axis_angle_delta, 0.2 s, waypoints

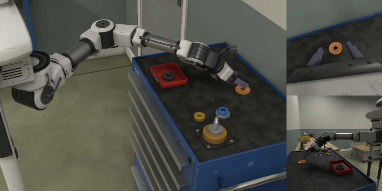R 967 -107 59, 78 -12 -61, -16 -99 0, 76. Base. Camera 137 -1027 831, 35 74 -58, 90 -43 0

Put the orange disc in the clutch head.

position: 0.5 0.0 -0.9
